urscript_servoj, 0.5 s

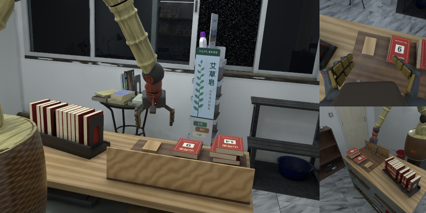R joints 43 31 31 86 64 22 -112, 595 -394 164, 48 2 -88, 17 -98 6, 124. Torso joints 404. Base. Camera -595 -602 588, 95 15 -27, 17 -98 5
servoj([0.7483, 0.5460, 0.5456, 1.5050, 1.1238, 0.3907, -1.9608])
rq_move(16)
set_torso([0.404])
set_base([0.000, 0.000, 0.0000])

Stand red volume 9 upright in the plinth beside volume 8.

servoj([0.9510, 0.6010, 0.8923, 1.1400, 1.7200, 0.6122, -2.4857])
set_base([0.000, 0.000, -0.0002])
